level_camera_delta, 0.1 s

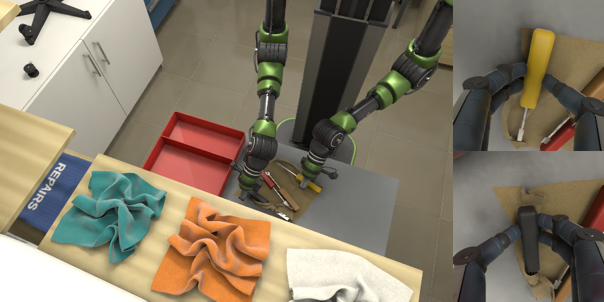R -1 1154 462, 0 100 0, 61 0 80, 16, tips 0 -17 144, 12 17 146, -12 17 146. L 209 1152 498, 1 100 0, -58 0 -82, 17, tips 0 23 145, 12 -9 147, -12 -13 148. Base. Camera 1183, -7 88 48, 100 8 0

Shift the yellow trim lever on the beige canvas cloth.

R500500500500500500485t500520491i500484494m500484494 L500502501500500500485t500478491i500518492m500520490 B500500500
